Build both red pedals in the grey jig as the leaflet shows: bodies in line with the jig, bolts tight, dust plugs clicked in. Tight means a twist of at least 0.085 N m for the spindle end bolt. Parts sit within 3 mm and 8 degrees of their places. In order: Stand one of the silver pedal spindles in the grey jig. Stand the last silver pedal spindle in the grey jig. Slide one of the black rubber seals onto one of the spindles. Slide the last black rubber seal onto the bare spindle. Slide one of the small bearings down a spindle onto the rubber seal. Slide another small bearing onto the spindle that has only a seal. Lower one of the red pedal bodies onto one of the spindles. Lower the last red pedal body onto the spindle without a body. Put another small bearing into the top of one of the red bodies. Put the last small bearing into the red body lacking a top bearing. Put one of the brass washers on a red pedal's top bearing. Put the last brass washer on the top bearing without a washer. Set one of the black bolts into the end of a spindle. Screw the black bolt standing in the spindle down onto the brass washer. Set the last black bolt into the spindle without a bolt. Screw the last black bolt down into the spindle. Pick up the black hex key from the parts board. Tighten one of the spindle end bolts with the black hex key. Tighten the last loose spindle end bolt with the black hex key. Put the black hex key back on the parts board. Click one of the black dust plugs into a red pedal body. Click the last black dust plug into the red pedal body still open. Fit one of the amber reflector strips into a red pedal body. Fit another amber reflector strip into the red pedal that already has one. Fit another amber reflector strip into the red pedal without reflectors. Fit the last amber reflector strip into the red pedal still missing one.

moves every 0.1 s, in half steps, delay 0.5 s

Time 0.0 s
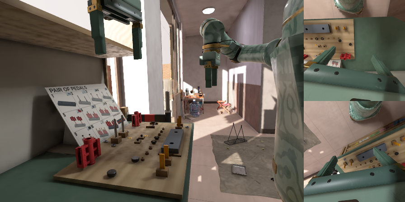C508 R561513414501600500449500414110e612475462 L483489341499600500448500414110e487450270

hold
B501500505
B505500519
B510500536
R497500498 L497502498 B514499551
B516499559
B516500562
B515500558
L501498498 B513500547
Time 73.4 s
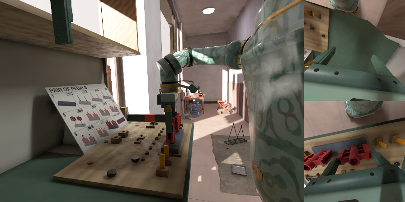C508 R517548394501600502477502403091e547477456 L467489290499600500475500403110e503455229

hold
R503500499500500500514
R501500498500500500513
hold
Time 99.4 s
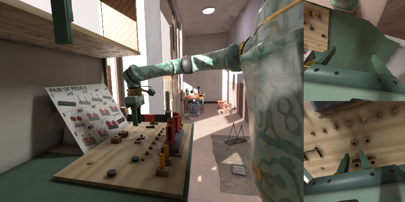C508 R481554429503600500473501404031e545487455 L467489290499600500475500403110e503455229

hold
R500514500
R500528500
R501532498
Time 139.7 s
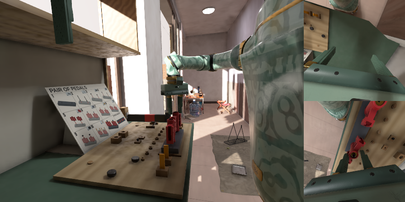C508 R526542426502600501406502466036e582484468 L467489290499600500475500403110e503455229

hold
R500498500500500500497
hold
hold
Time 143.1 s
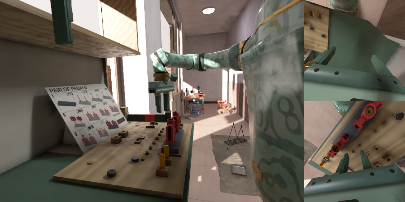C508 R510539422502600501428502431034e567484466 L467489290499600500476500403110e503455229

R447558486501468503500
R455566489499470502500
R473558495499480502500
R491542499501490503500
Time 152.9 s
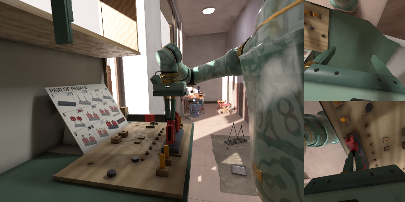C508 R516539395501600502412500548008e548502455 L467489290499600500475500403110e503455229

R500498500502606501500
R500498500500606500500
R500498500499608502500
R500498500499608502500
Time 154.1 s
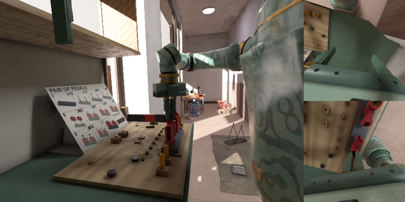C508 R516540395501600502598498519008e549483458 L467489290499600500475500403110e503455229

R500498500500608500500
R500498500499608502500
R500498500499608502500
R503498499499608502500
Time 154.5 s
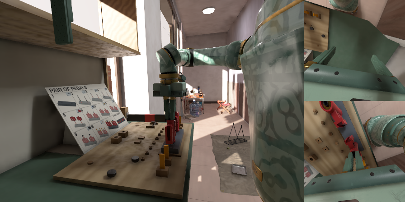C508 R516540395501600501582500442008e549478457 L467489290499600500475500403110e503455229

R501498498500608500500
R500498500500608500500e499480494
R500498500499600502500
R500498500499562502500
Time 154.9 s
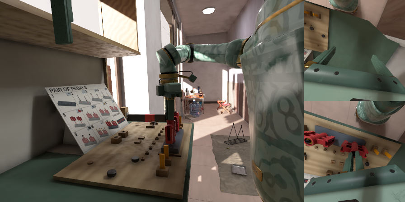C508 R516540395501600502514501401008e549472456 L467489290499600500475500403110e503455229

R502498501500522500500
hold
R501498498
R501498498500492500508
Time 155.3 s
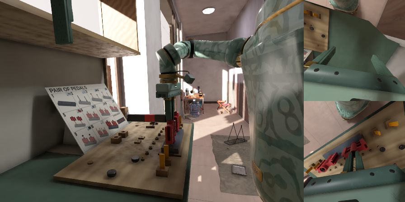C508 R516540395502600502438502422008e549467455 L467489290499600500475500403110e503455229

R501496498500454500500
R500494500500414500500
R502498501500396500500
R502500501501394498500
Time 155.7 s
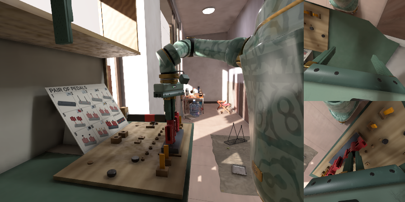C508 R516540395502600502424502435008e549465455 L467489290499600500476500403110e503455229

R503500499501392498500
R501498498500392500500
R500498500500392500500
R502500501501392498500
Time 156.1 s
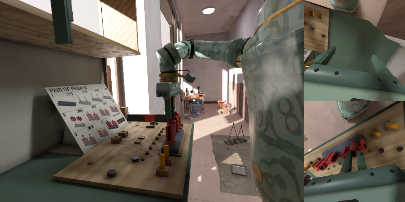C508 R516539395501600502459502409016e549467455 L467489290499600500475500403110e503455229

R502500501501392498500
R500500500500392500500
R501500498500392500500
R503500499500392500500
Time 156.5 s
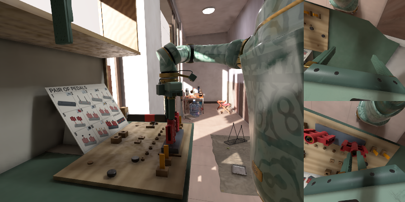C508 R516539395501600501538501407016e549473457 L467489290499600500475500403110e503455229

R501498498500394500500
R500498500500394500500
R500500500500392500500
R502500501500392500500
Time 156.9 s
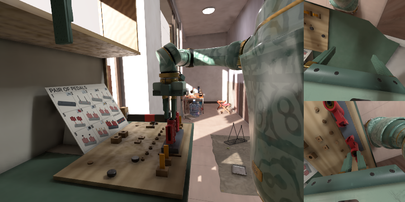C508 R516539395501600501593499464016e549478457 L467489290499600500475500403110e503455229

R503500499500392500500e498532496
R501498498500392500500
R500500500500392500500
R502500501500394500500
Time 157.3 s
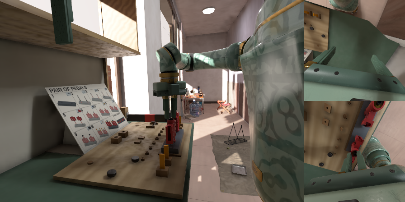C508 R516539395501600501590498543016e549483458 L467489290499600500475500403110e503455229

R502500501500394500500
R500498500500392500500
R501500498500392500500
R503500499500392500500e500536496
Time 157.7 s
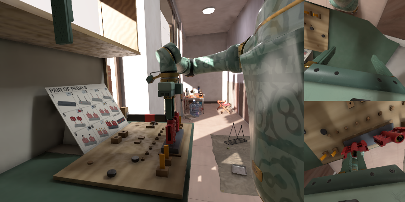C508 R516539395501600501530498595016e549490457 L467489290499600500475500403110e503455229

R502502501500392500500
R500502500500400500500
R501500498500438500500
hold
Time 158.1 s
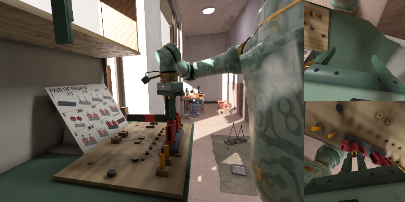C508 R516539395502600501452500588016e548495457 L467489290499600500475500403110e503455229

hold
hold
R500500500500546500491
R500500500500590500500
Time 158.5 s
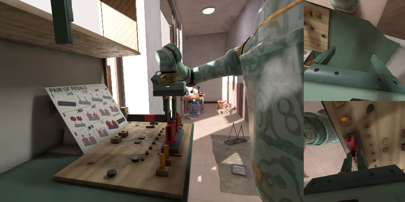C508 R516539395501600502405501531016e548502455 L467489290499600500475500403110e503455229

R500498500500606500500
R502498501500608500500e501474506
R502498501502608501500
R500498500502608501500
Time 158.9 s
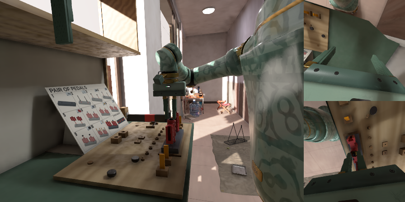C508 R516539395501600502405501532016e548503455 L467489290499600500475500403110e503455229

R500498500499608502500
R501498498499608502500
R500500500500608500500
R500500500500606500500
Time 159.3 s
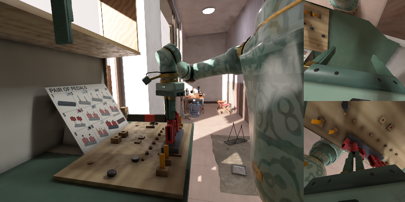C508 R516540395502600502456499590008e548497456 L467489290499600500475500403110e503455229

R500498500502606501500
R501498498502608501500
R501498498500608500500
R502498501499608502500e503482499
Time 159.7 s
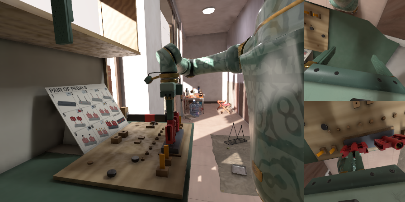C508 R516540395501600501536498593008e549491457 L467489290499600500475500403110e503455229

R502498501499608502500
R500498500500608500500
R500498500500606500500
R500498500499606502500
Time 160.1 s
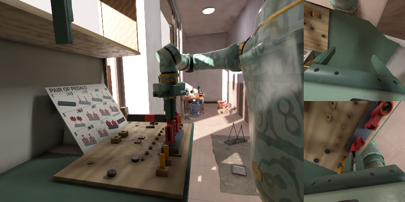C508 R516540395501600502588498548008e548484457 L467489290499600500475500403110e503455229

R500500500499608502500
R500500500500608500500
R500500500500608500500
R500500500499608502500
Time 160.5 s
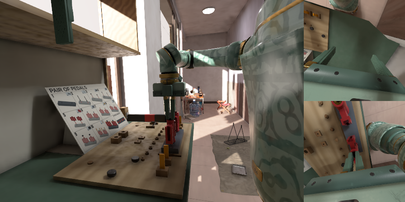C508 R516540395502600502591499459008e549480457 L467489290499600500475500403110e503455229

R502500501499608502500
R502498501500606500500
R500498500500606500500
R500500500499600502500
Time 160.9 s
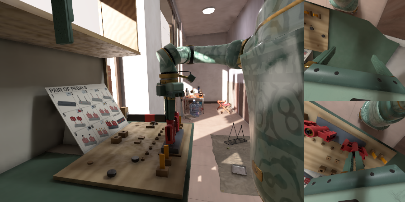C508 R516540395501600502533501406008e549474457 L467489290499600500475500403110e503455229

R500498500501564503500
hold
R501498498500502500500
hold
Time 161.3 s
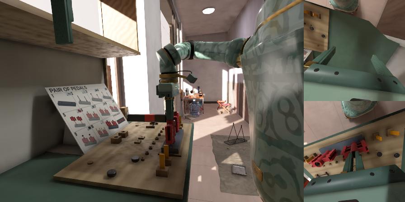C508 R516540395502600502455502411008e549468456 L467489290499600500476500403110e503455229

R501498498500492500508
R500498500500456500500
R502496501500414500500
R502498501501396498500
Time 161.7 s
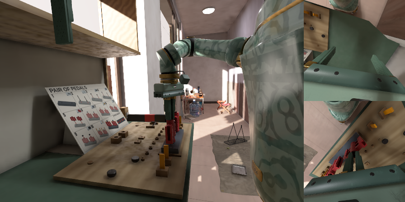C508 R516540395501600502424502435008e549465454 L467489290499600500475500403110e503455229

R501498498501392498500
R501498498501392498500
R502500501500392500500
R502500501498392499500
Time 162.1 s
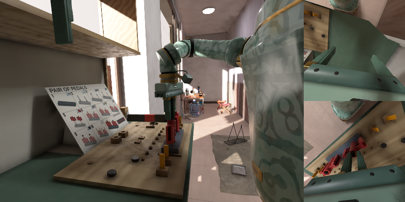C508 R516540395501600502441502419016e549466455 L467489290499600500475500403110e503455229

R500500500501392498500
R500500500501394498500
R501498498500392500500
R503498499500392500500e499532502
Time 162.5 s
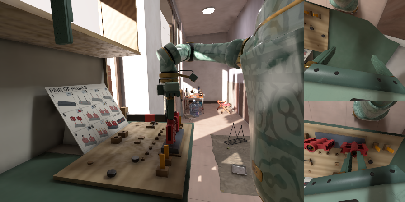C508 R516539395501600502518502402016e549471456 L467489290499600500475500403110e503455229

R503500499500392500500
R500500500500392500500
R500500500500392500500
R500500500500394500500
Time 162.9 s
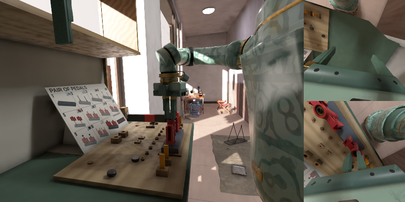C508 R516539395502600501584499446016e549476457 L467489290499600500476500403110e503455229

R502500501500394500500
R503500499500392500500
R501500498500392500500
R501498498500392500500
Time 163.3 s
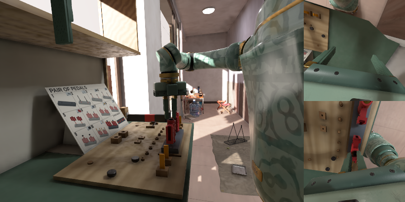C508 R516539395501600501597498524016e549483458 L467489290499600500475500403110e503455229

R502498501500392500500
R502500501500392500500
R500500500500394500500e497534493
R500500500500394500500
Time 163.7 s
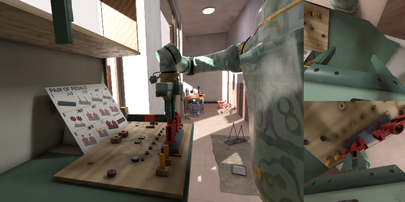C508 R516539395501600501549498587016e549488458 L467489290499600500475500403110e503455229

R503502499500392500500
R503502499500392500500
R502500501500400500500
R500500500500438500500
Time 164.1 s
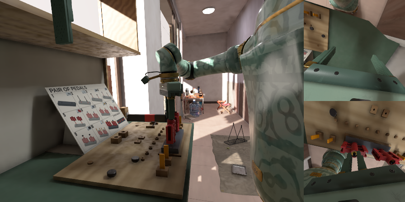C508 R516539395501600501470499595016e549494457 L467489290499600500475500403110e503455229

R501500498500478500500
hold
R502500501
R502500501500508500491
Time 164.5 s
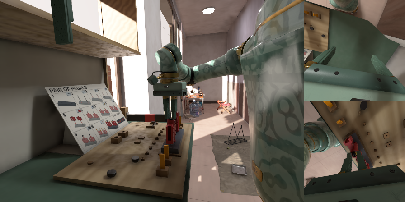C508 R516539395501600501411501545016e548501456 L467489290499600500475500403110e503455229

R500500500500546500500
R500498500502586501500e500480504
R500498500502604501500
R501498498499608502500
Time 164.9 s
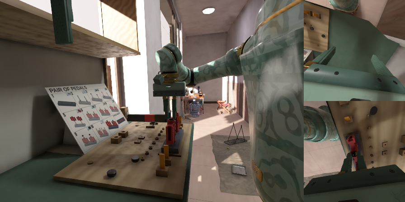C508 R516540395501600502404501527016e548503455 L467489290499600500475500403110e503455229

R501500498499608502500
R500500500500608500500
R500498500500608500500
R500498500500608500500
